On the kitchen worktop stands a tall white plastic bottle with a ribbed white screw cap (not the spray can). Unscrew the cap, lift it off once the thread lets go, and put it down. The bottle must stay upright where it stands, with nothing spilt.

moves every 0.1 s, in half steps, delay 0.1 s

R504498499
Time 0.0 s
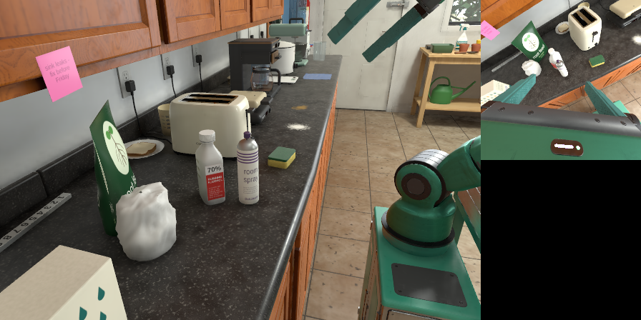C526 R553525412438573528570535563128e671527368

R498498497494504502500
R490500497483508504491
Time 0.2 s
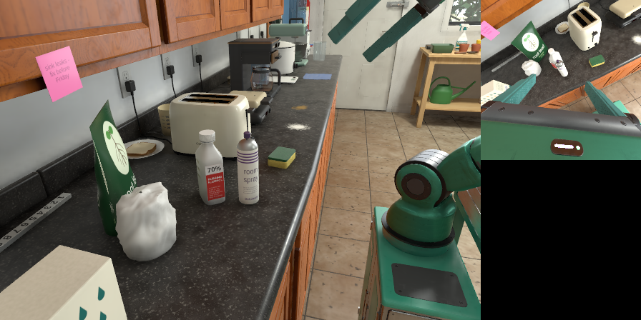C526 R553525412438573528570535562128e671527368

R477502499466518507500
R465504503448530510491
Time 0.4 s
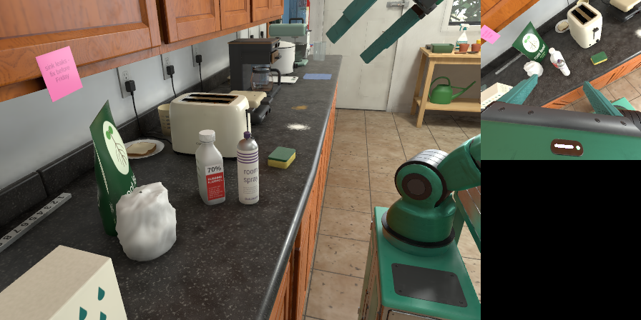C526 R551525412438574524571541556119e671525370

R452506502431542510500
R441508503418550509490
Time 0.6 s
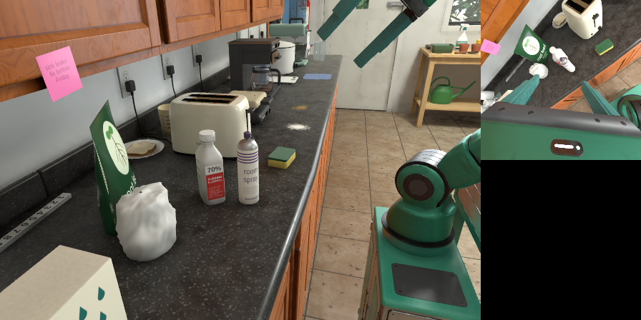C526 R547526413438577516576554537110e671521376

R432512504411558506500
R429514506409564503488
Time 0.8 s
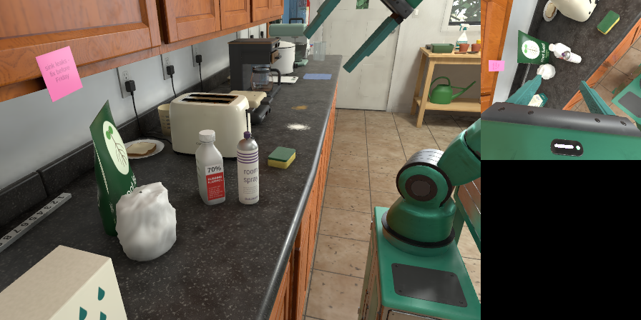C526 R540527413438578504578562504100e670515387

R427516508410568497500e434442586
R428518512413570491490
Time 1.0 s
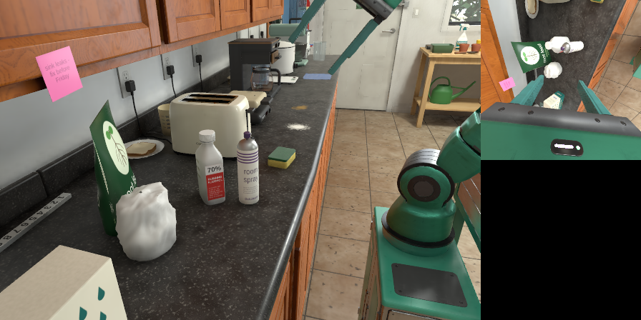C526 R532529414438578493575557465088e668509397

R427522515415574484500
R428524516419576479491
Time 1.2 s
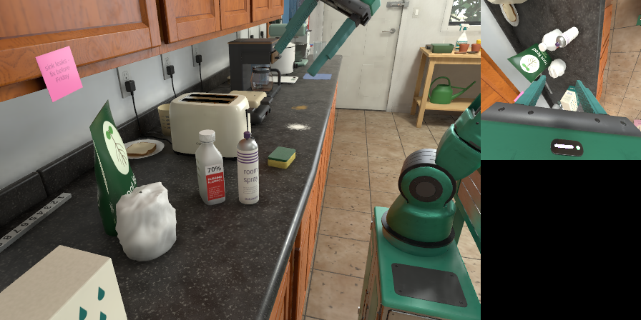C526 R524531415439578485563536432078e663505405

R431526517427576476500
R432530521429580472493
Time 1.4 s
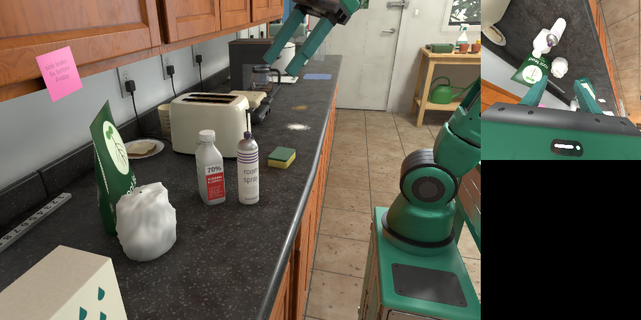C526 R516534417441578479543509410069e657501413

R436532521434580469500
R437534525439582465500
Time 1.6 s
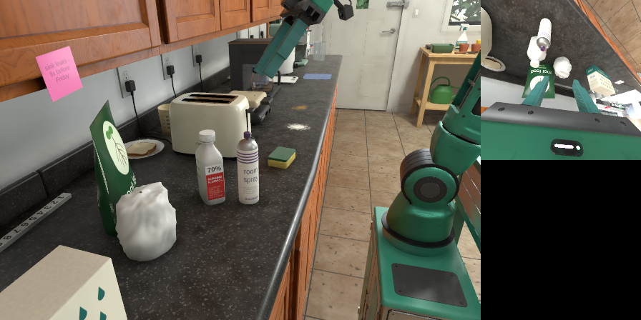C526 R509537419443579476515482403062e650498419

R440538526443586462500
R441542527447592456500
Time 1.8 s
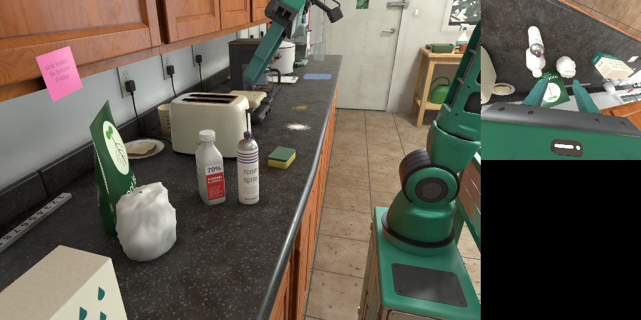C526 R502541422447581476482461409062e642496424

R446544528453594455500
R449546529460594454497
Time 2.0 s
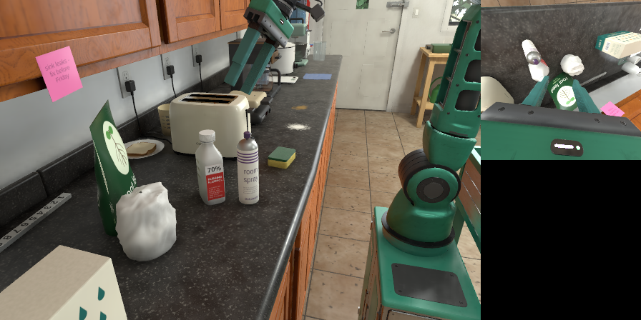C526 R496546425454586477447453430062e633494428

R453546531468598454497
R456548531473600455500
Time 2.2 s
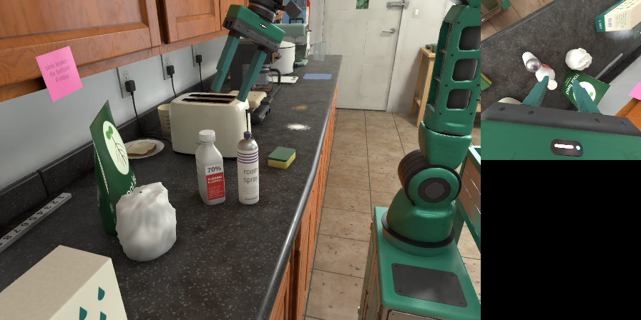C526 R490551428461590480420457459062e623493431

R464544528480600458500
R470540526488596462500
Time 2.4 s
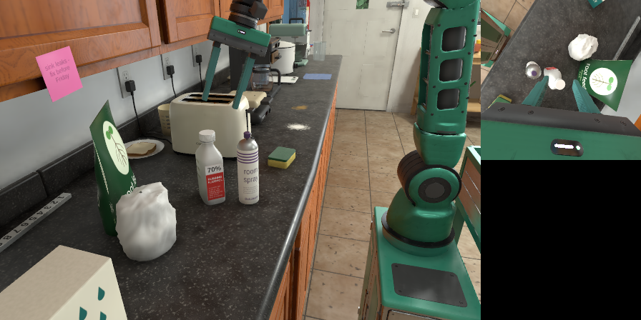C526 R485556431470594485405469495060e612494433

R473538524493594463500
R480532524499586467500
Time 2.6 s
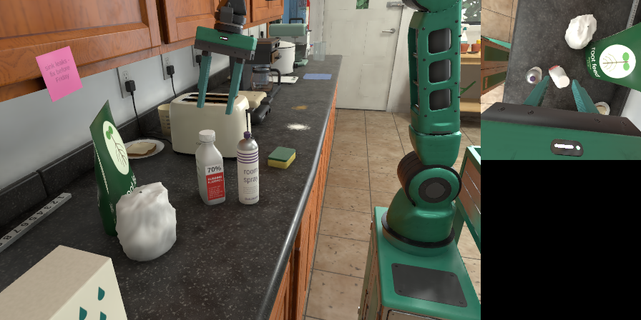C526 R482561434480598490406484530059e603495434

R485528520503574473500
R489522515505564479500
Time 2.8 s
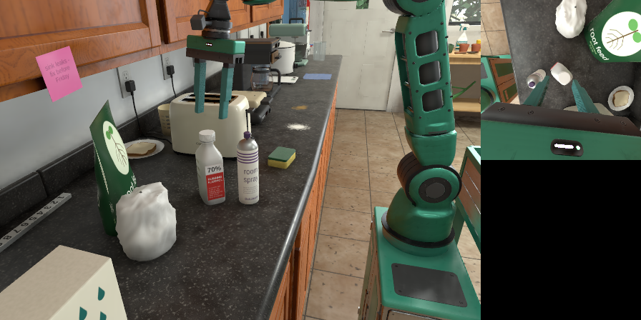C526 R480564437490599494418495556059e594496435

R493516510506550484500
R496510508505534489500
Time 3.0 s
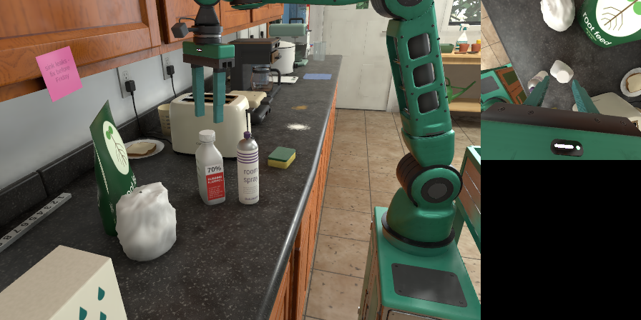C526 R478567438496600498432499573059e589498435

R500504503504518495500
hold
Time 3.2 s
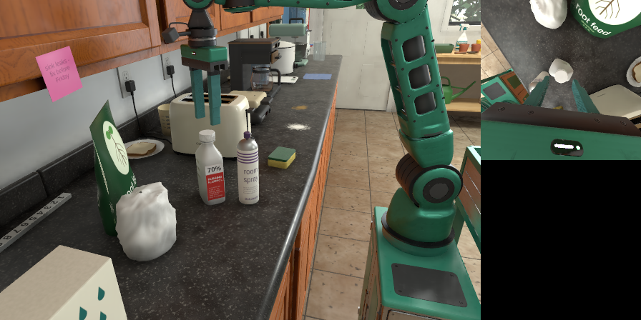C526 R478568439500600499440500580059e585499434

hold
hold
